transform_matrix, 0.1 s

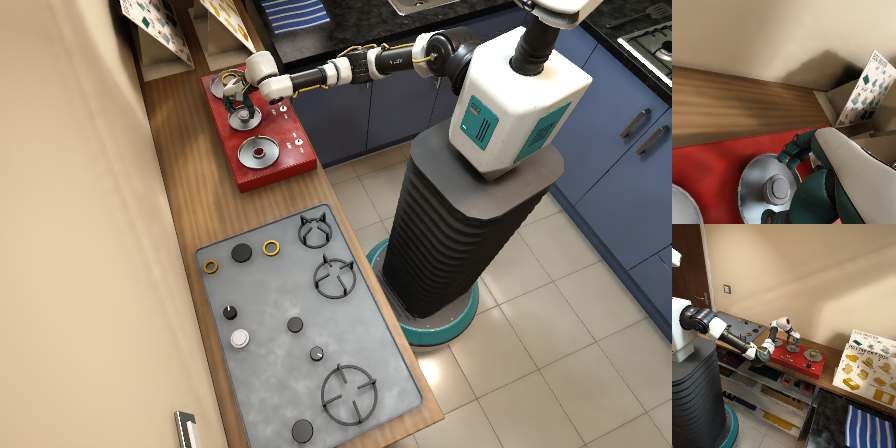R 441 -586 1030, -1 0 -100, 54 -84 0, 56, tips 15 12 125, 24 83 126, 6 82 125, -10 41 63, -22 40 58. Base. Camera 679 368 1975, -25 -41 -87, -85 53 0
matrix: 0.840 0.542 -0.006 0.441 0.542 -0.840 0.000 -0.586 -0.005 -0.003 -1.000 1.030; gripper: 0.056; thumb: 0.015 0.012 0.125; index: 0.024 0.083 0.126; middle: 0.006 0.082 0.125; ring: -0.010 0.041 0.063; little: -0.022 0.040 0.058
base: 0.000 0.000 0.000

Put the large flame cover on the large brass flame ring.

matrix: 0.761 0.648 -0.005 0.465 0.648 -0.761 0.001 -0.540 -0.003 -0.004 -1.000 1.041; gripper: 0.067; thumb: 0.015 0.006 0.124; index: 0.024 0.088 0.125; middle: 0.007 0.088 0.125; ring: -0.010 0.041 0.065; little: -0.021 0.040 0.058
